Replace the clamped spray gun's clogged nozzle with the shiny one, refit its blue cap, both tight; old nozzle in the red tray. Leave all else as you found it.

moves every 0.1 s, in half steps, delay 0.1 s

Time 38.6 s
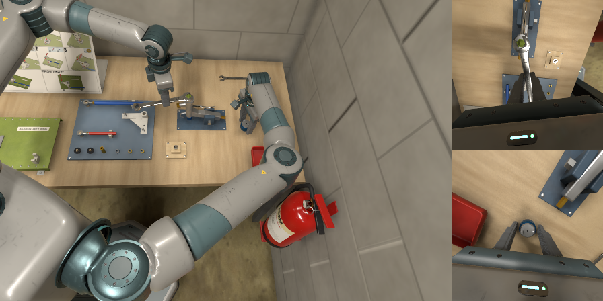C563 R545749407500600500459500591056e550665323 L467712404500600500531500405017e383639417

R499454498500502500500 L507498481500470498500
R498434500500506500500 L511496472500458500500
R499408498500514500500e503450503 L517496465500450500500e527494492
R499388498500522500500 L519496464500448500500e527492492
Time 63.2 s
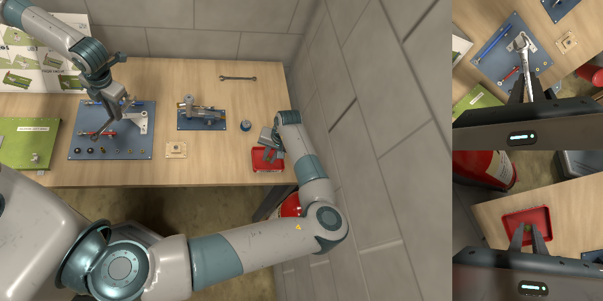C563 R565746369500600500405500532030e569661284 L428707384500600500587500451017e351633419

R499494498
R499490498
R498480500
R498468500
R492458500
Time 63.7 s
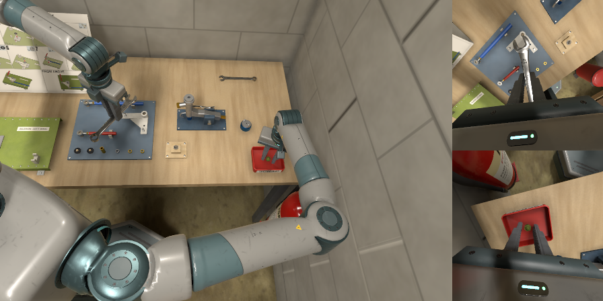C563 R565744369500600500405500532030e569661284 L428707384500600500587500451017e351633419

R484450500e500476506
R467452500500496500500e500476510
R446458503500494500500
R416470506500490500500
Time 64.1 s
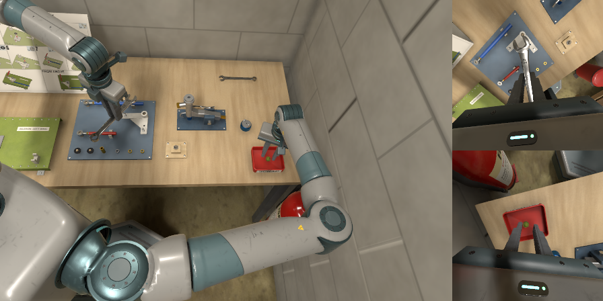C563 R562737369500600501405500531030e570657284 L428707384500600500587500451017e351633419

R391478508500486500500
R374486510500484500500
R364490509500484502500
R359492510500484502500
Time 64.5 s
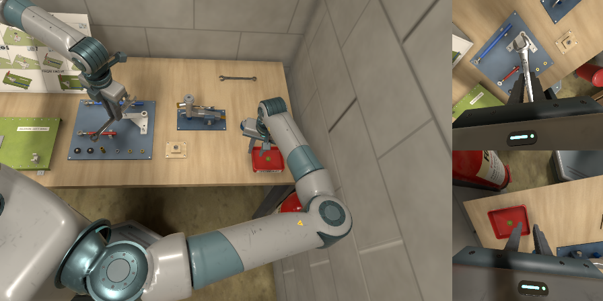C563 R545734370501600501403501524030e568656289 L428707384500600500587500451017e352633419

R357492510500484502500e477500566
R359492510498484500500
R359492510500482500500
R359492510500482500500
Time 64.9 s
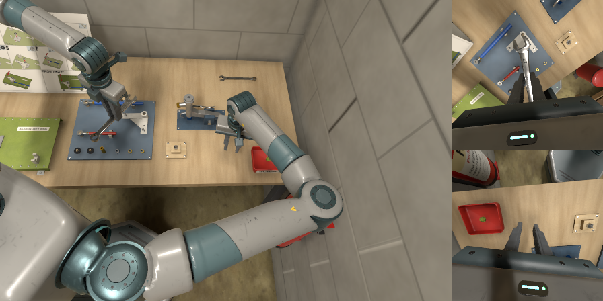C563 R522733372501600501401501515030e564656301 L428707384500600500587500451017e351633419

R360494508500482502500
R360494508500484502500
R359494510500484502500
R366496510500484500500
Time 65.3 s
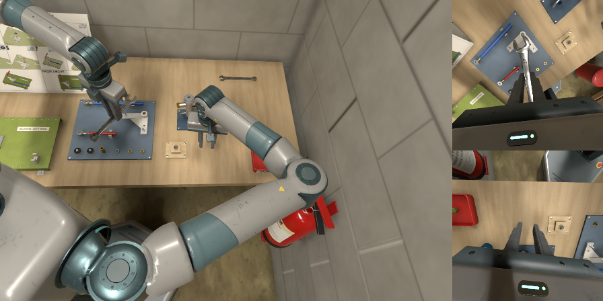C563 R499732374500600500400500505030e557658315 L428707384500600500587500451017e351633419

R376502508500486500500
R400508506500488500500
R425516504500492502500e456512551
R452518501500494502500
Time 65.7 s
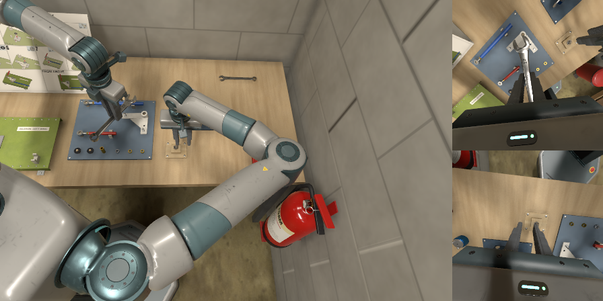C563 R480733376501600500400501497030e548659327 L428707384500600500587500451017e352633419

R475518500
R490514498
hold
hold
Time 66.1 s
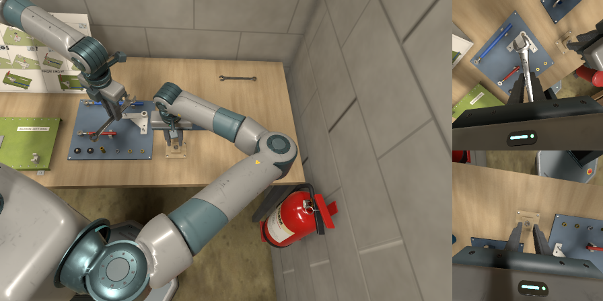C563 R476736376500600500400500496030e546661329 L428707384500600500587500451017e352633419

R500500498
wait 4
R500498498
R503498497
hold
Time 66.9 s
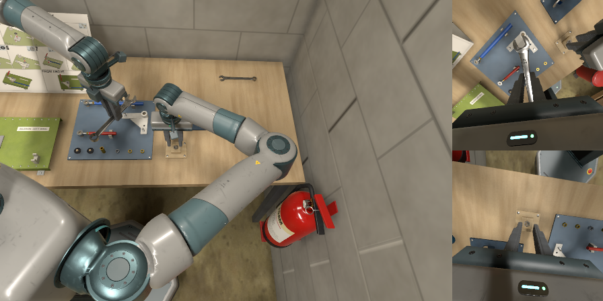C563 R476736376500600500400500496030e546661329 L428707384500600500587500451017e351633419

hold
hold
hold
R500504498
R500510498
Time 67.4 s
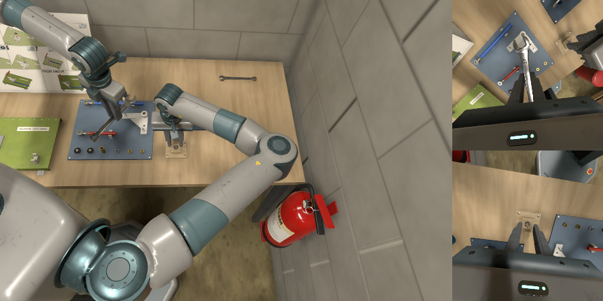C563 R476736376500600500400500496030e546661328 L428707384500600500587500451017e351633419

R500520498
R500528498
R500532500
R500532500
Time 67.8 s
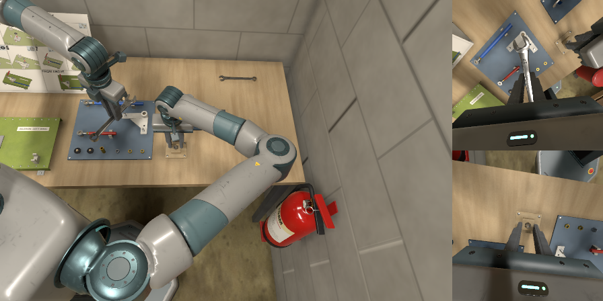C563 R477741376500600500400500496030e546663328 L428707384500600500587500451017e351633419

R500524498
R500516498
R500508498
R500504498
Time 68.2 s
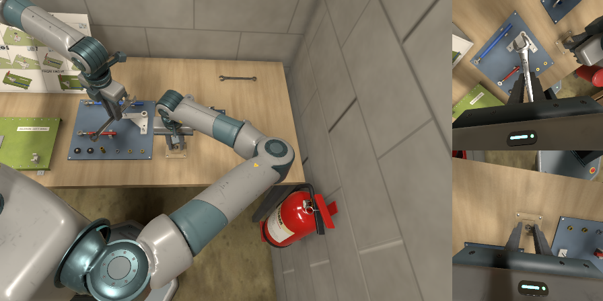C563 R477744376500600500400500496030e546666328 L428707384500600500587500451017e351633419

hold
hold
R500498498500500500470
hold
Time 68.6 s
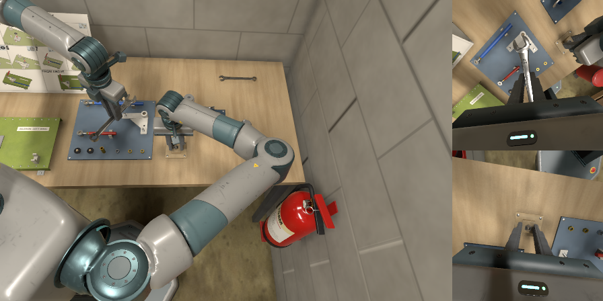C563 R477744376500600500400500496022e546666328 L428707384500600500587500451017e351633419

hold
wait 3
R500494498
R500488498
R500476498
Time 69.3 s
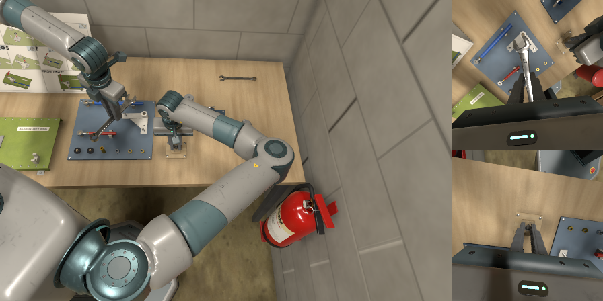C563 R477744376500600500400500496016e546666328 L428707384500600500587500451017e351633419

R500466498
R500456498
R500446500
R501434511500498500500
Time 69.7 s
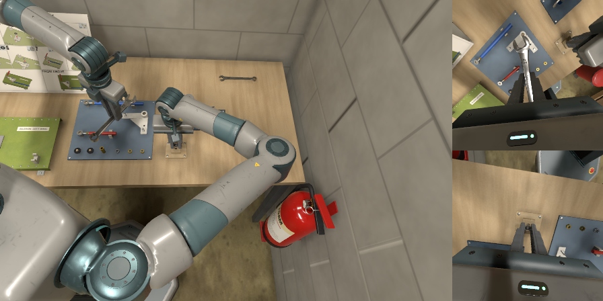C563 R477739376500600500400500496016e546662328 L428707384500600500587500451017e352633419

R505426522500494500500
R511414538500490500500
R516406551500488500500
R518398566500486500500
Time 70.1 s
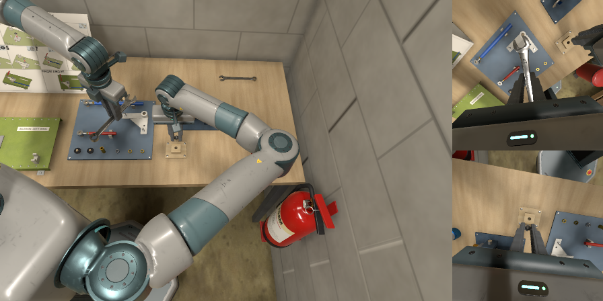C563 R478727381500600500400500492016e545654330 L428707384500600500587500451017e352633419

R522398576500484500500
R524406584502484500500
R527420591502484500500
R528446596502484499500
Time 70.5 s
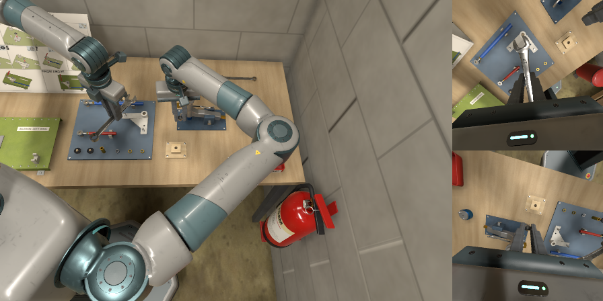C563 R482711394500600500401499483016e541645334 L428707384500600500587500451017e352633419

R528470594502486499500
R523492580502488499500
R518506560
R512512536
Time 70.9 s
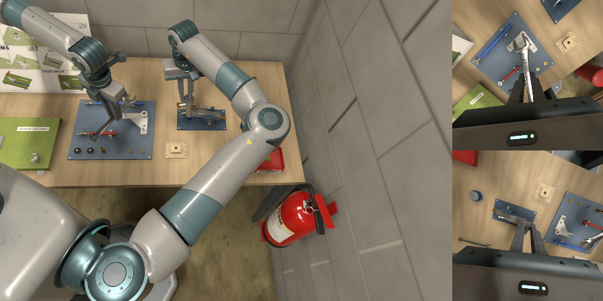C563 R486706408500600500403499476016e535644340 L428707384500600500587500451017e352633419

R508514518
R503508505
R500504500500498500500
hold
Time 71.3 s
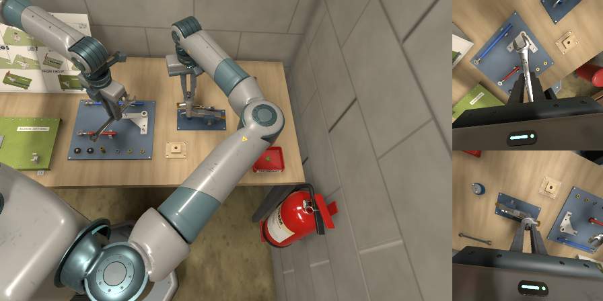C563 R487708412500600500403500475016e534645341 L428707384500600500587500451017e351633419

hold
hold
hold
R499500496
R499504496
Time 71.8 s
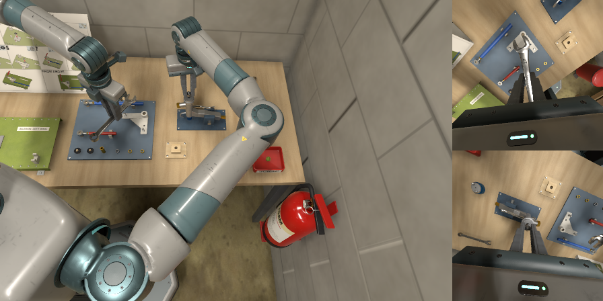C563 R487709412500600500403500474016e534645341 L428707384500600500587500451017e351633419

R501506496
R501508496
R501508496
R500508498
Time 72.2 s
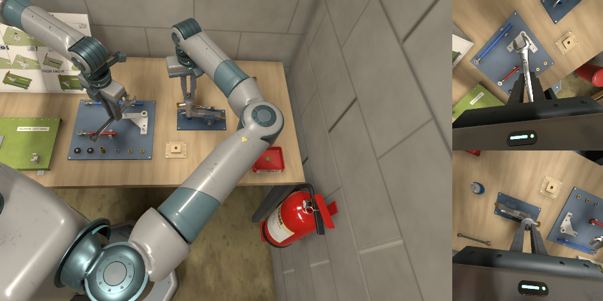C563 R487710412500600500403500474016e534645341 L428707384500600500587500451017e351633419

R500510498
R500508498
hold
hold
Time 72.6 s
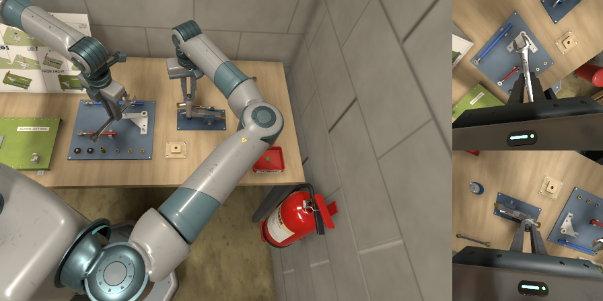C563 R487711412500600500403500474016e534646341 L428707384500600500587500451017e351633419

R499502498502524500500
R499502498502552500500
R499502498500586500500e498498501
R499502498500612500500
R500502498500630500500
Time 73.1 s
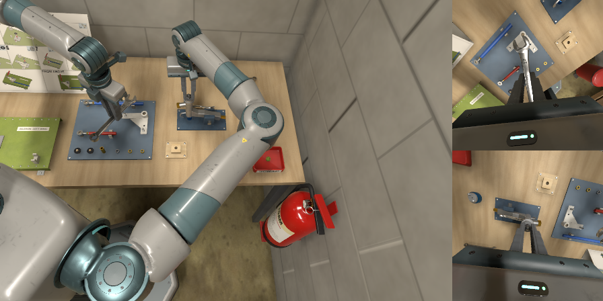C563 R487711412500600500400500505016e534646341 L428707384500600500587500451017e352633419

R500502498500638500500
R500502498500640500500
R500502498500640500500
R500502498500640500500
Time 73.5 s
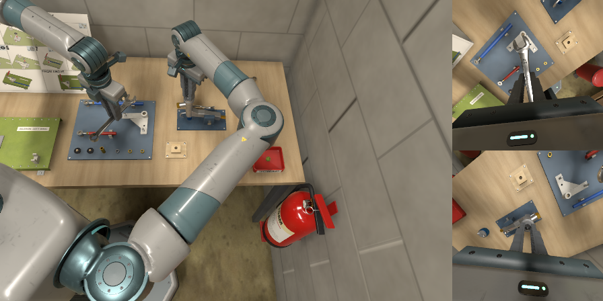C563 R487711412500600500431500572016e534645341 L428707384500600500587500451017e352633419

R500502498500640500500
R500502498500642500500
R500502498500642500500e495498505
R500502498500642500500
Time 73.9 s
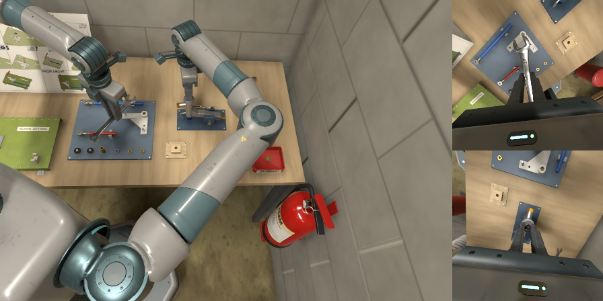C563 R487711412500600500503500600016e534645341 L428707384500600500587500451017e351633419

R500502498500640500500
R501502496500640500500
R501502496500640500500
R501502496500640500500
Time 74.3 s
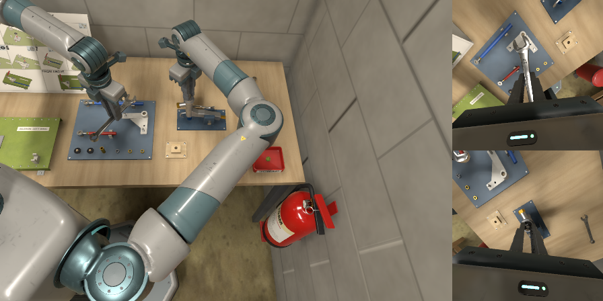C563 R487711412500600500573500568016e534644341 L428707384500600500587500451017e351633419

R501502496500640500500
R501502496500642500500
R499502496500642500500
R499502496500642500500e498494501
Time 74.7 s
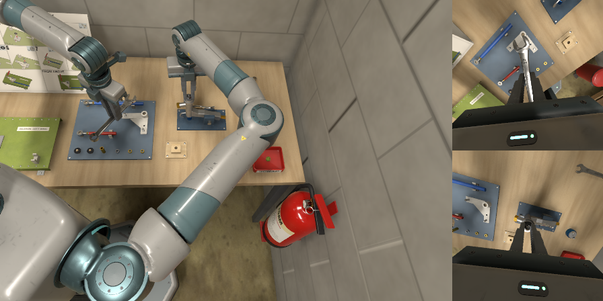C563 R487711412500600500600500496016e534644341 L428707384500600500587500451017e351633419

R499502496500640500500
R499502496500640500500
R499502496500640500500
R499502496500640500500
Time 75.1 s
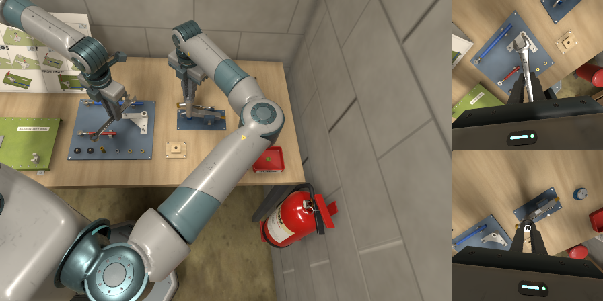C563 R487711412500600500568500426016e534643341 L428707384500600500587500451017e351633419

R499502496500640500500
R499502496500640500500
R499502498500636500500
R499502498500610500500
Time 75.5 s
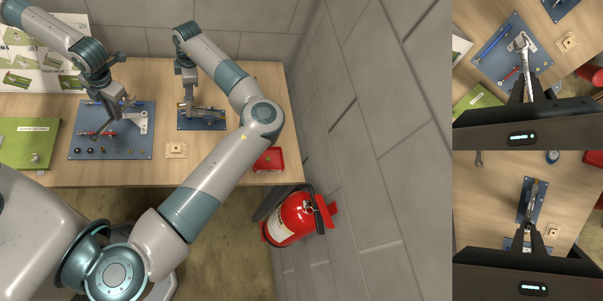C563 R487711412500600500496500400016e534642340 L428707384500600500587500451017e351633419

R499502498500578500500
R499502498500546500500
R499502498500522500511
hold
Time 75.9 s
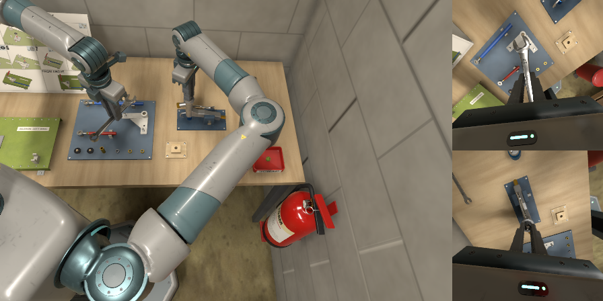C563 R487711412500600500454500411016e534642340 L428707384500600500587500451017e351633419

R499502498500496500500
R499498498500476500500
R499498496500452500500
R499498496500420500500
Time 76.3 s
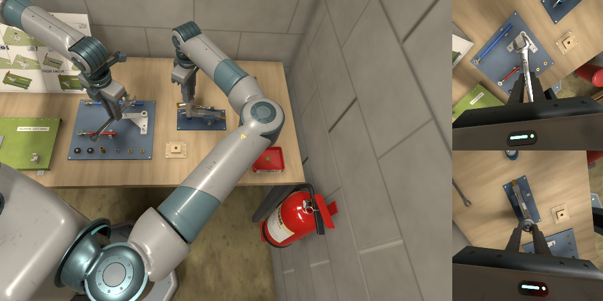C563 R487712412500600500459500409027e534642341 L428707384500600500587500451017e351633419

R500498498500392500500
R500498498500374500500
R500498498500368500500
R499498496500366500500
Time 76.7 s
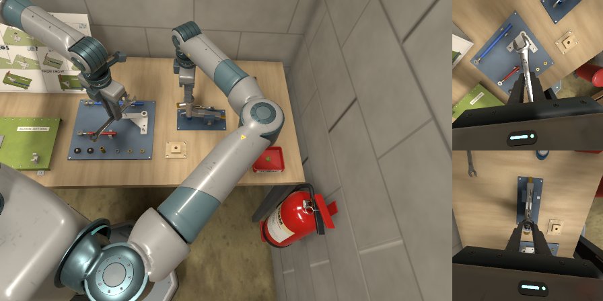C563 R487712412500600500517500402027e534643341 L428707384500600500587500451017e351633419

R499496496500364500500
R500496498500364500500
R500496498500364502500
R500498498500364502500
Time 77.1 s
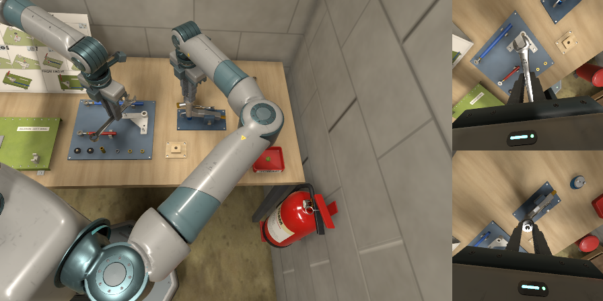C563 R487712412500600500581500441027e534644341 L428707384500600500587500451017e351633419

R500498498500364500500
R500498498502364500500
R499498498502364500500e497502503
R499498496500364500500
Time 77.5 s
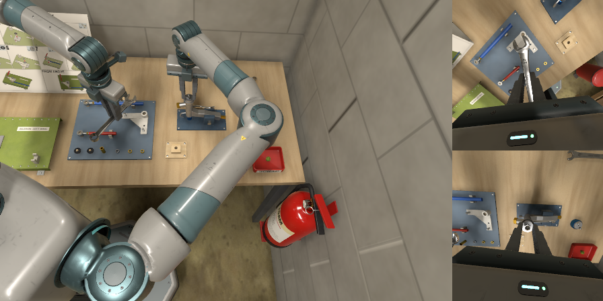C563 R487712412500600500599500514027e534645341 L428707384500600500587500451017e351633419

R499498496500364500500
R501498496500362500500
R500498498500364500500
R500496498500364500500
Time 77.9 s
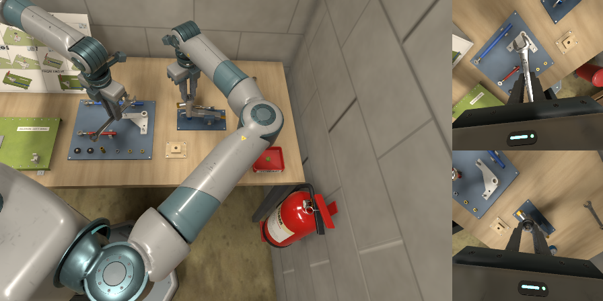C563 R487712412500600500561500579027e534645341 L428707384500600500587500451017e352633419

R500498498500364500500
R499496498500364500500
R500498498500368500500
R500496498500394500500
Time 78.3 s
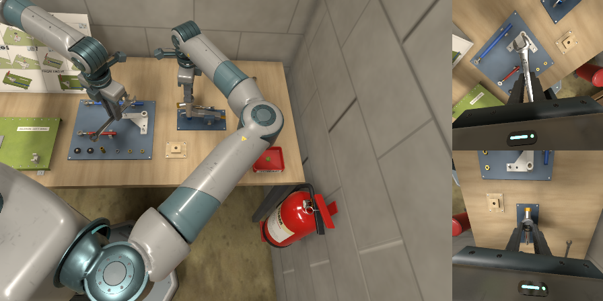C563 R487712412500600500489500599027e534645341 L428707384500600500587500451017e352633419

R500498498500426500473
R500498498500458500500
hold
R499498498500492500500
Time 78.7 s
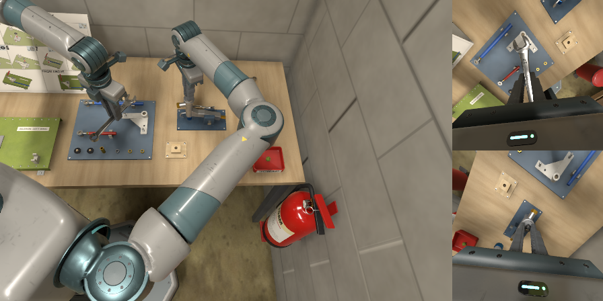C563 R487712412500600500449500586016e534646341 L428707384500600500587500451017e352633419

hold
hold
hold
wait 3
R500498498500524500500
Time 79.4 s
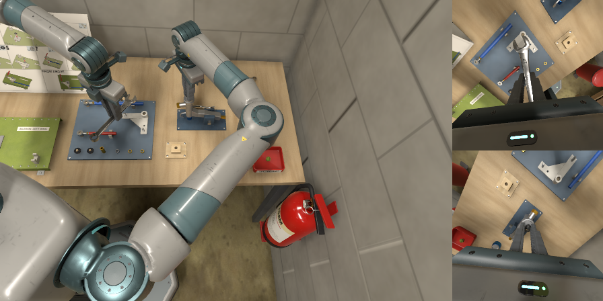C563 R487712412500600500448500585016e534645341 L428707384500600500587500451017e352633419

R500498498500550500500
R499498498500584500500
R499498498500610500500
R499498498500626500500
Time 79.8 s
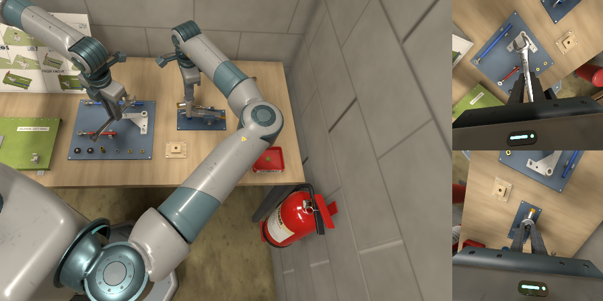C563 R487712412500600500484500599016e534645341 L428707384500600500587500451017e352633419

R499498498500632500500e495492503
R499498498500634500500
R499498498500636500500
R499498498500636500500
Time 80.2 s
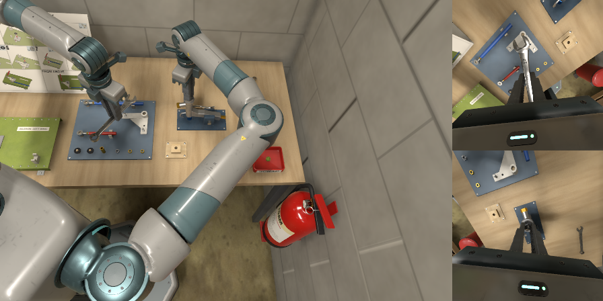C563 R487712412500600499556500583016e534644341 L428707384500600500587500451017e351633419

R499498498500636500500
R499498498500636500500
R499498498500636500500
R499498498500636500500
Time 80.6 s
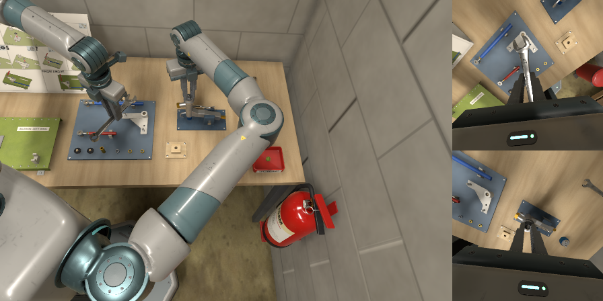C563 R487712412500600499598500520016e534644341 L428707384500600500587500451017e351633419

R499498498500636500500
R499498498500636498500
R499498498500636498500
R499498498500636500500
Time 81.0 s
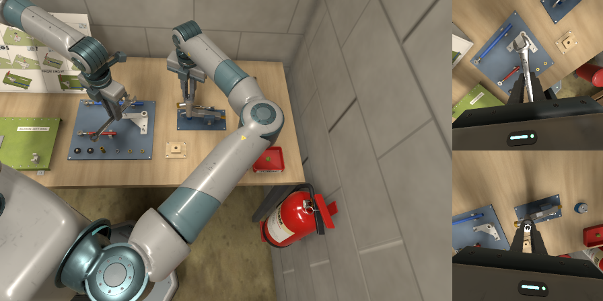C563 R487712412500600500584500446016e534643341 L428707384500600500587500451017e351633419

R499498498500636500500
R499498498500636500500
R499498498500636500500
R499498498500636500500
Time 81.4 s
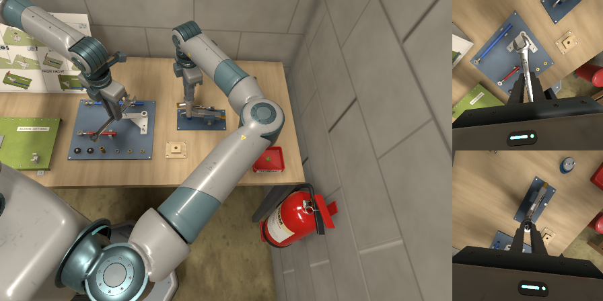C563 R487712412500600500523500403016e534643341 L428707384500600500587500451017e351633419

R499498498500632500500
R499498498500606500500
R499498498500576500500
R499498498500542500500
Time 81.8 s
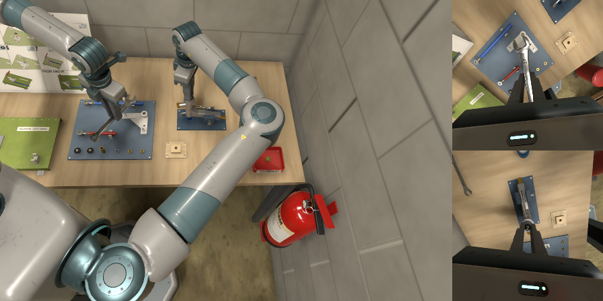C563 R487712412500600500461500408016e534642340 L428707384500600500587500451017e351633419

R499498498500520500511
R499498498500506500500
R500498498500496500500
R500498498500476500500
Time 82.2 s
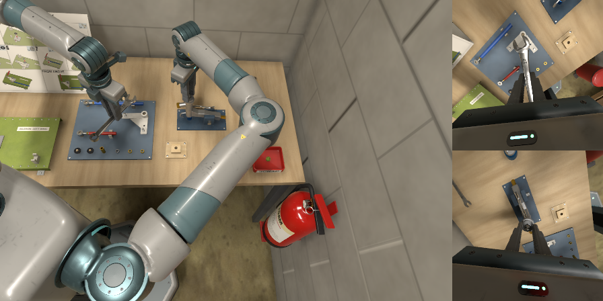C563 R487712412500600500454500411027e534642341 L428707384500600500587500451017e351633419

R501498496500450500500
R501498496500416500500
R501498496500388500500
R500498498500370500500
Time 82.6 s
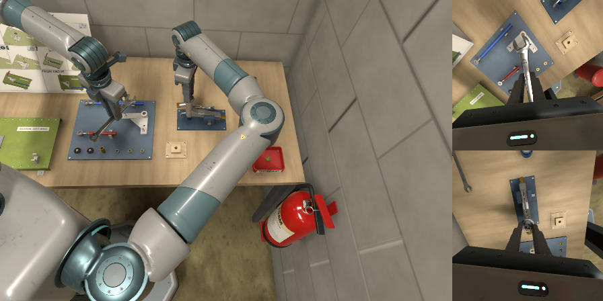C563 R487712412500600500492500400027e534643341 L428707384500600500587500451017e351633419

R500498498500362500500
R499498498500360500500
R499498496500358500500
R499498496500358500500e498500501
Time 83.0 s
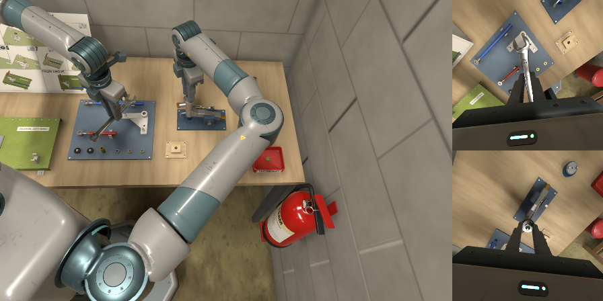C563 R487712412500600499564500424027e534644341 L428707384500600500587500451017e351633419

R500498498500358500500
R500498498500358502500
R500498498500360502500
R501498496500360502500
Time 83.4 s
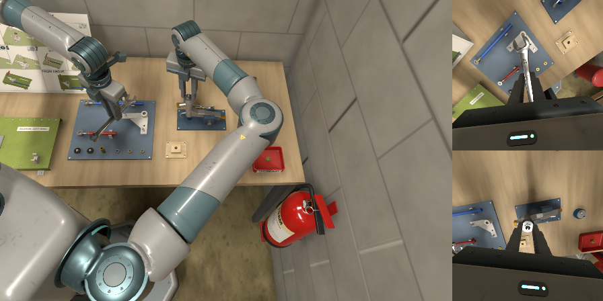C563 R487712412500600499600500493027e534644341 L428707384500600500587500451017e351633419

R500498498502360500500
R500498498502358500500
R500498498502364500500
R500498498500390500500
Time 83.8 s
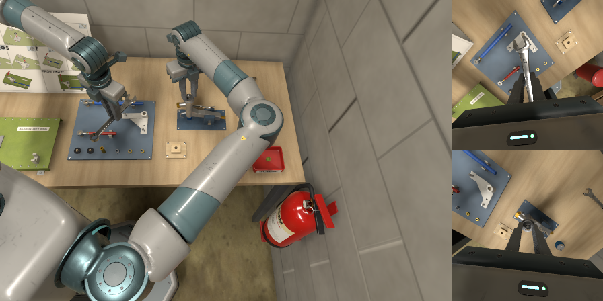C563 R487712412500600500575500566027e534645341 L428707384500600500587500451017e351633419

R499498496500424500473
R499498496500456500500
R500498498500478500500
hold
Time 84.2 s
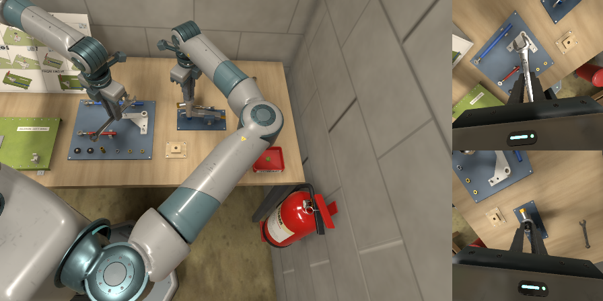C563 R487712412500600500548500588016e534645341 L428707384500600500587500451017e351633419

hold
hold
hold
R500498498500522500500
R500498498500548500500
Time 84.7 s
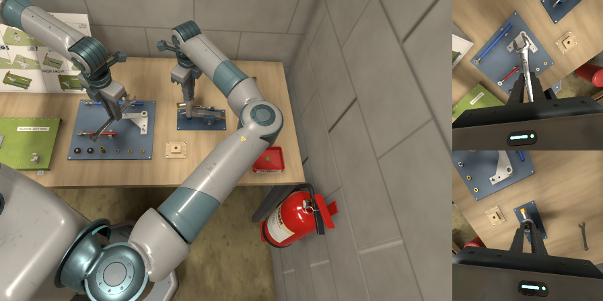C563 R487712412500600500549500587016e534645341 L428707384500600500587500451017e351633419

R500498498500580500500
R500498498500604500500
R499498498500618500500
R499498498500624500500
